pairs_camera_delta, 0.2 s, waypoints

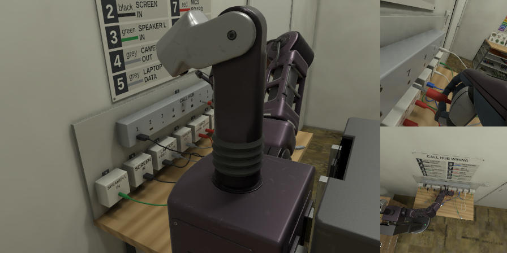R 96 -76 1092, -28 76 59, 60 -34 72, 2, tips 14 29 90, 15 49 91, 5 38 53, -8 36 47, -18 35 43. Base. Camera 1422, -5 -92 -40

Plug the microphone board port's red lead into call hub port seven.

position x=-3 y=-2 z=+1 grip=-2 thumb thumb_x=+4 thumb_y=+22 thumb_z=-14 index index_x=+5 index_y=-22 index_z=-16 middle middle_x=+0 middle_y=+0 middle_z=+1 ring ring_x=+0 ring_y=+0 ring_z=+0 little little_x=+0 little_y=-1 little_z=+1 | base forward=+0 left=+0 turn_left=+0.0
